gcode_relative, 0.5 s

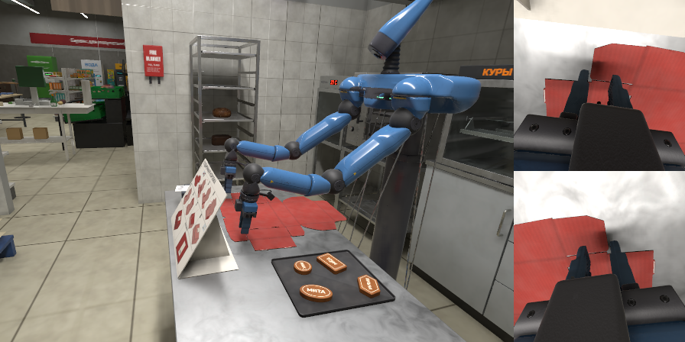R 716 -179 855, 10 11 -99, 2 -99 -11, 30. L 703 224 855, 11 -10 -99, 3 -99 10, 30. Base. Camera 890 1221 1398, -21 -93 -30, -98 21 4

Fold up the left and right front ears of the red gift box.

T1 G91 G1 X-0.8 Y0.0 Z-30.9 A0.0 B0.0 C0.5 S29.9
T2 G91 G1 X1.0 Y-0.3 Z-31.1 A-0.4 B0.3 C0.5 S29.5
